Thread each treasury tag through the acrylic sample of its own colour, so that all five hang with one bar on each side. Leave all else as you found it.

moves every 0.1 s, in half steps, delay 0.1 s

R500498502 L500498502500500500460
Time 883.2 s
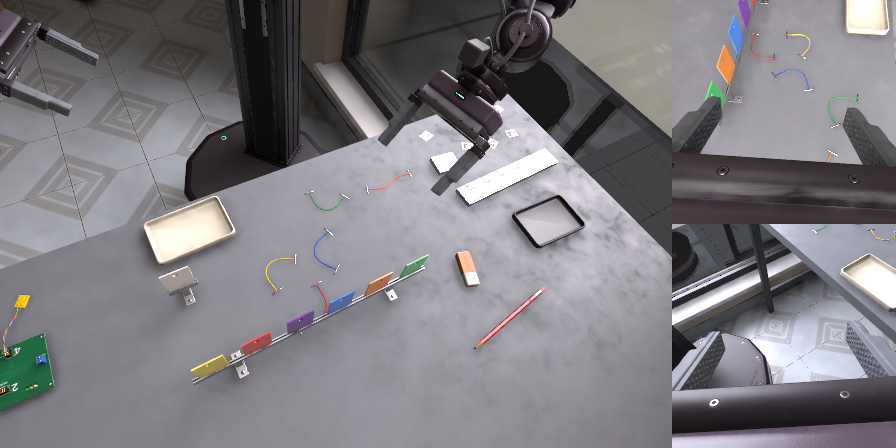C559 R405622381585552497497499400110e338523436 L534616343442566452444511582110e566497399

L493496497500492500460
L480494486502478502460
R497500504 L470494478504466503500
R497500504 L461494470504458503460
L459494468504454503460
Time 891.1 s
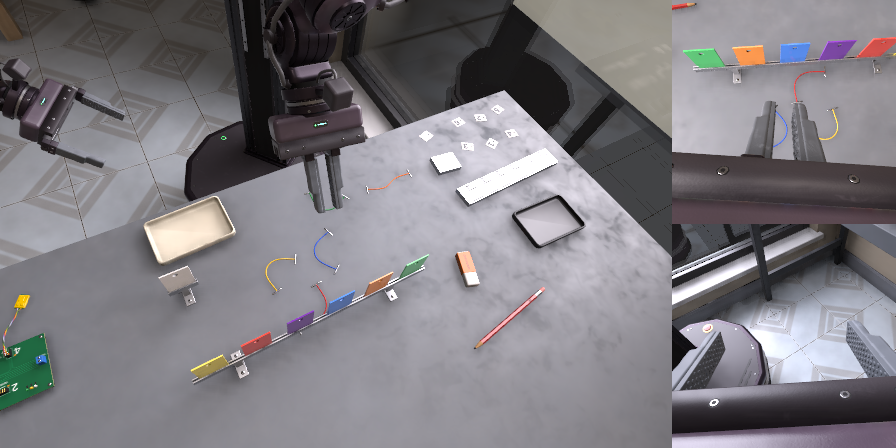C559 R405654381585552497497499400110e338555436 L506618326520580444405502468014e560552394

L532538567533512508500
L532536567533512508500
L532534567531512508500
L534536569531512508500
L534534569533512508500
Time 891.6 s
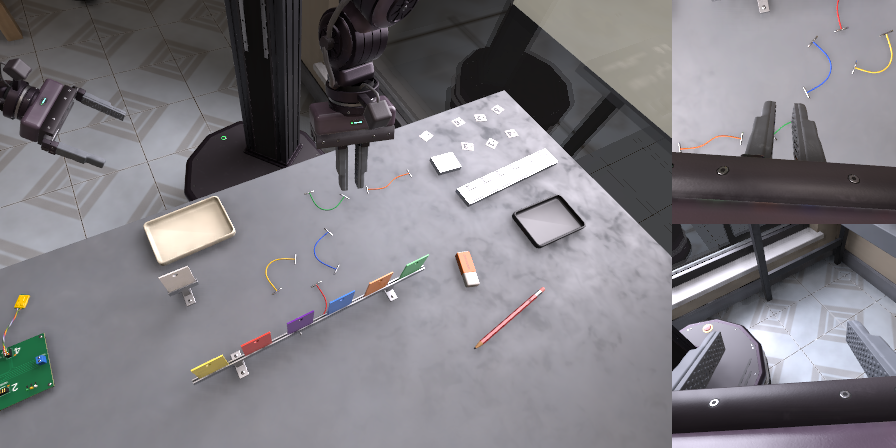C559 R405654381585552497497499400110e338556436 L516628344509595469402503479014e567532400

L534534567533510508500
L535536565531510508500
L530538557525510507500
L522538545519508506500
L513540529514504503500
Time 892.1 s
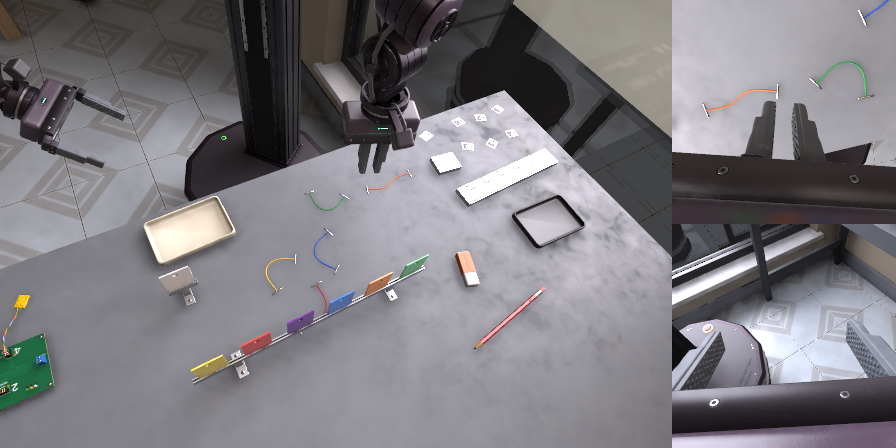C559 R405654381585552497497499400110e338556436 L525639360501600496401500489014e567522401

L507544520
L502540509502500500500
L499534504
L500518502
L500504502
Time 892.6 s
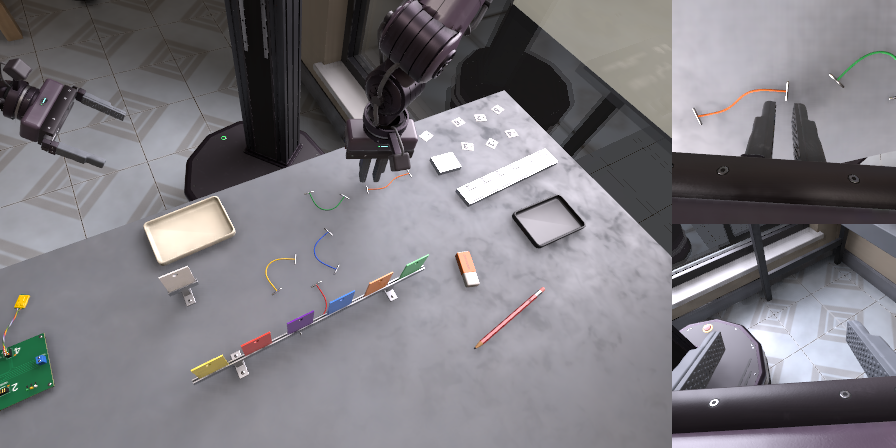C559 R405654381585552497497499400110e338556436 L526650363499600502400500490014e567530401

hold
hold
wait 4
L497506504
L495516507
L496518509
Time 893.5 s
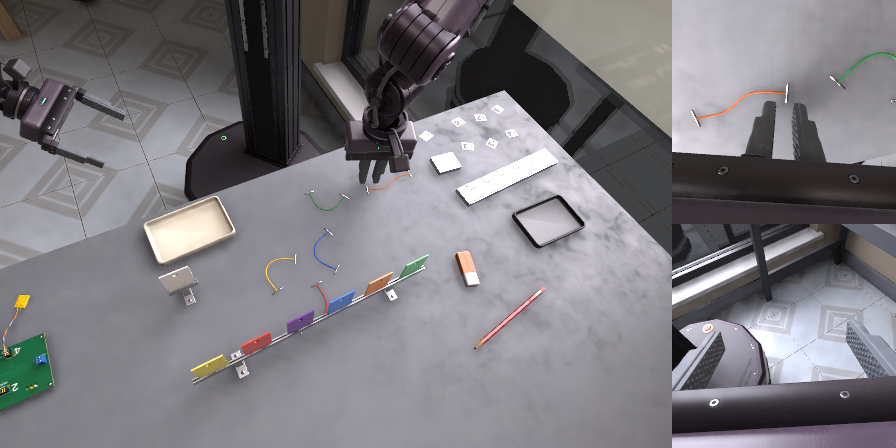C559 R405654381585552497497499400110e338556436 L526651363500600501400500490014e567532401

L499514506
L499506504
hold
hold
hold
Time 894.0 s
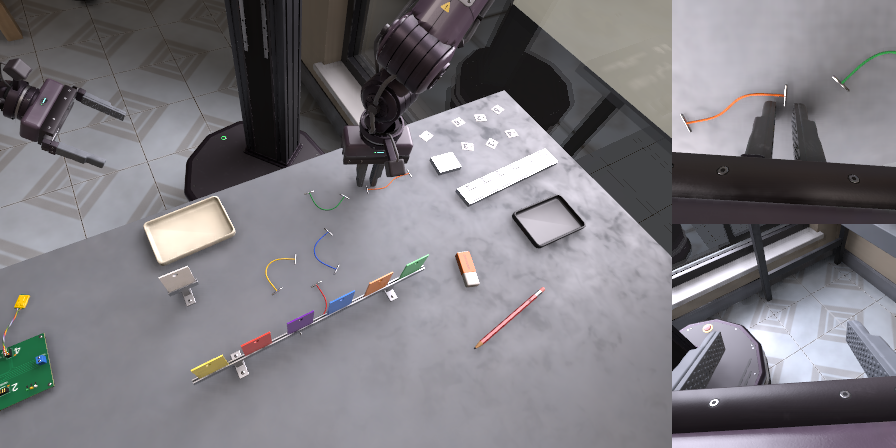C559 R405654381585552497497499400110e338556436 L525654364500600501400500490014e567535401

L500498502500502500496
hold
L500498502500500500496
hold
hold
